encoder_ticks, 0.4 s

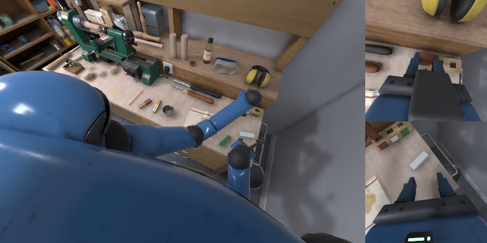R joints -29 -17 140 -34 -91 -138, 411 -172 283, 65 -27 -71, -39 -92 0, 54. L joints -33 37 73 -24 -72 33, 707 -87 308, 70 0 -71, 1 -100 0, 35. Torso joints 630. Base. Camera 89 30 902, 43 22 -88, 46 -89 0
1714,1850,3644,1663,1009,475,54,1674,2471,2879,1776,1227,2421,35,630,0,0,2048

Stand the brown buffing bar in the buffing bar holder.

1714,1850,3644,1663,1009,475,54,1678,2478,2857,1777,1245,2423,26,630,0,0,2048
